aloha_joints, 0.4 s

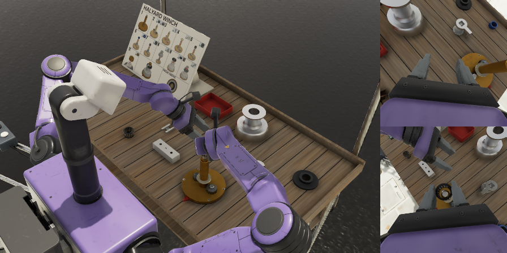R joints 138 37 60 121 104 37 7, 455 25 190, 34 61 -72, 87 -49 0, 38. L joints 128 56 51 116 92 37 -3, 548 130 107, 47 -52 -71, -74 -67 0, 63. Torso joints 679. Base. Camera -183 -618 1070, 50 56 -66, 75 -66 1
[2.227, 0.982, 0.892, 2.030, 1.602, 0.642, -0.058, 0.67, 2.417, 0.643, 1.050, 2.111, 1.807, 0.641, 0.114, 0.41, 0.679, 0.000, 0.000, 0.000]

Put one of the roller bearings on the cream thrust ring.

[2.226, 0.982, 0.892, 2.030, 1.602, 0.641, -0.059, 0.67, 2.410, 0.636, 1.026, 2.130, 1.772, 0.603, 0.156, 0.00, 0.679, 0.000, 0.000, 0.000]
